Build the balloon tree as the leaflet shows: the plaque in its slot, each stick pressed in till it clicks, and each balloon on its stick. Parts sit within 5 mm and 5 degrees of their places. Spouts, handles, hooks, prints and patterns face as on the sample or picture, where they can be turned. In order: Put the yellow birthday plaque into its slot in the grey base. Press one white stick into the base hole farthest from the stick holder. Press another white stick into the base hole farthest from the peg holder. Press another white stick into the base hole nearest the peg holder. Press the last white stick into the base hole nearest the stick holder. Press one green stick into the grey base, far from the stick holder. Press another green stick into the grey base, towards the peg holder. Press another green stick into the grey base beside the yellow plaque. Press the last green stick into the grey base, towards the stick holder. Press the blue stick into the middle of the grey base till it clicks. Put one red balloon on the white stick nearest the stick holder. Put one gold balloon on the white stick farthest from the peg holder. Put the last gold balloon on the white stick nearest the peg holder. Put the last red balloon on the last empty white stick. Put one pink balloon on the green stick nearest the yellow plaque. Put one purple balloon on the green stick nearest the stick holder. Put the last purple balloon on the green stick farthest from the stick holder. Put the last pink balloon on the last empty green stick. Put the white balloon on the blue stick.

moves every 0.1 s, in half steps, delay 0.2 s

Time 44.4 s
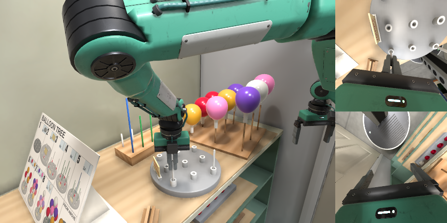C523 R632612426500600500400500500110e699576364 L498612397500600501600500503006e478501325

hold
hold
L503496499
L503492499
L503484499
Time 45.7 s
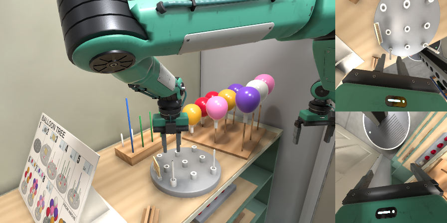C523 R632612426500600500400500500110e699576364 L497595405500600499600500499033e477498328

L472470597495516501500e487492596
L466470596495516501500e492492595
L459468592492514502500e496490595
L452468588492514502500e501492586
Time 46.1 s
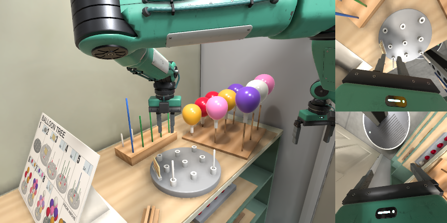C523 R632613426500600500400500500110e699576364 L490588429498600492599501486033e473495349

L445470584494514503500e505492584
L439474578494514503500e509492581
L432478574494516503500
L427488567494516503500
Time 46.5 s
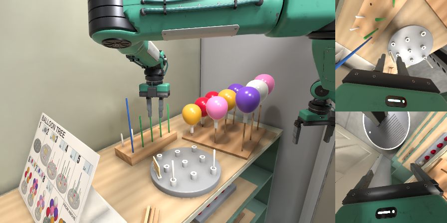C523 R632612426500600500400500500110e699576364 L479582445496599487597501477033e474493368

L429508556494516503500
L435530548494514503500
L444552537494514503500
L455572527494514503500
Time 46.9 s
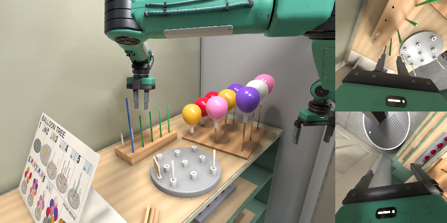C523 R632612426500600500400500500110e699576364 L463582460493598482594501465033e478497385

L465576517494514503500
L476570509495512504500
L486554504498508503500
L493534500499506502500
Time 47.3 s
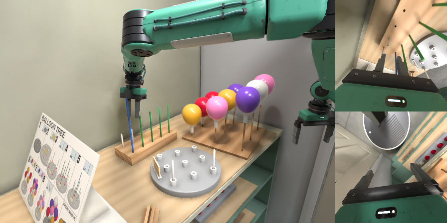C523 R632612426500600500400500500110e699576364 L454597466490597478590499456033e485507397

L497516501
hold
L503500499
L501498498
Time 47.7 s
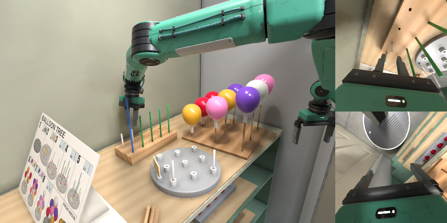C523 R632612426500600500400500500110e699576364 L452605467488597477588499453033e487511400

hold
hold
L503504499
L503514499
